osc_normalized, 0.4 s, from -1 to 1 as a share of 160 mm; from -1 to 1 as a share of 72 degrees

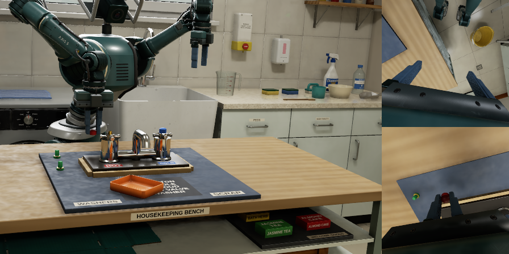R 243 -503 93, 0 0 -100, 78 63 0, 20. L 416 -8 277, 0 0 -100, 0 100 0, 110. Base. Camera 1015 -1974 458, -29 93 -20, 95 31 6

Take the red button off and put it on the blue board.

[-0.072, 0.058, -0.354, 0.000, 0.000, 0.000, 1.00, 0.000, 0.000, 0.000, 0.000, 0.000, 0.000, -1.00, 0.000, 0.000, 0.000]
